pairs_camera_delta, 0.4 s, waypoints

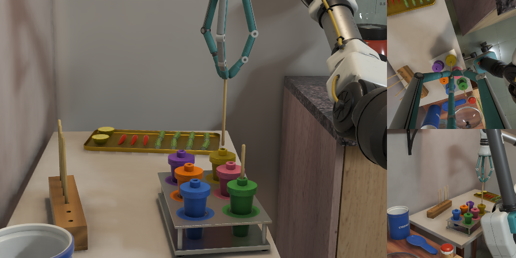R 61 -108 1205, -1 96 28, 69 21 -69, 2, tips 0 -8 199, 7 3 200, -6 3 200. Camera 1301, 1 -96 -28

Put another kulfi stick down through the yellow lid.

position x=-2 y=+43 z=+12 rotation rx=-1.7 ry=+0.0 rz=-0.1 grip=-2 thumb thumb_x=+0 thumb_y=+4 thumb_z=-1 index index_x=-5 index_y=-3 index_z=-2 middle middle_x=+6 middle_y=-3 middle_z=-2
